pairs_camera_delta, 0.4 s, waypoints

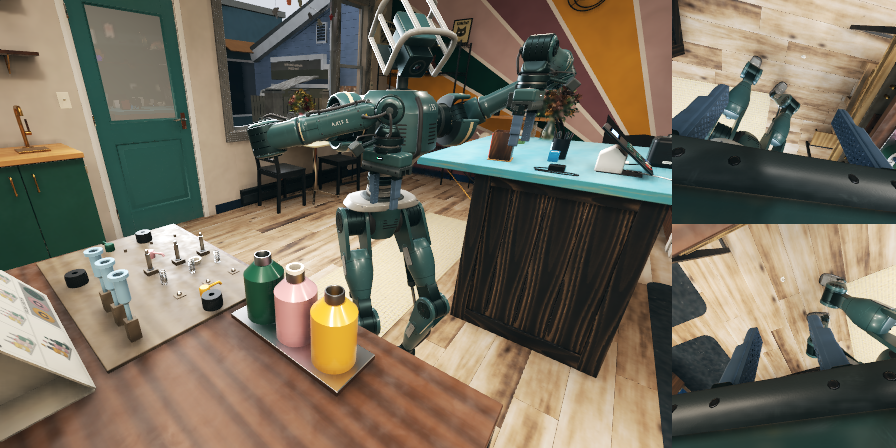R 115 -55 786, -1 92 39, -67 -30 68, 50. L 481 -223 854, -1 92 38, -66 28 -70, 110. Base. Camera 1307, 2 -92 -38

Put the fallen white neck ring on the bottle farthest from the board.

R: position x=+2 y=+0 z=+0 rotation rx=+0.0 ry=-0.1 rz=+0.1 | L: position x=+3 y=+1 z=+0 rotation rx=+0.0 ry=-0.1 rz=+0.1 | base forward=+29 left=+41 turn_left=+4.0
